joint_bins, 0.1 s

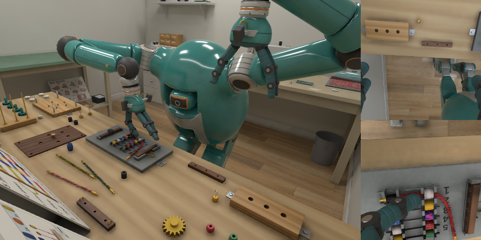R joints 120 54 -79 129 95 -76 11, 362 -28 42, 0 14 -99, 1 99 14, 85, tips 0 -9 143, 12 82 143, -12 104 128. L joints 162 103 -89 118 -52 115 -35, 340 322 294, 0 0 -100, 0 -100 0, 126, tips 0 75 145, 12 -74 147, -12 -74 147. Torso joints 355. Base. Camera 851 517 434, -73 -54 -42, -60 80 4

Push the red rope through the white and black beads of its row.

126 128 127 128 126 129 128 173 128 128 128 128 128 128 128 128 128 128 128 128 128 128 128 128 255 128 128 128 128 128 128 128 128 128 128 128 128 128
